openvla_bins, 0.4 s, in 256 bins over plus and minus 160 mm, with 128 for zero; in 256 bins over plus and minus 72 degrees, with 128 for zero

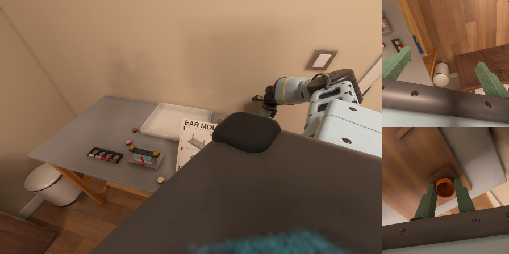R 406 -17 843, 0 72 69, 59 -56 58, 31. L -429 56 157, 0 72 69, -68 51 -53, 110. Base. Head -47 44. Camera 1429, 0 -72 -69

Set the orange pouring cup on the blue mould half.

127 114 113 128 128 128 66 128 128 128 128 128 128 255 128 128 128 128 128
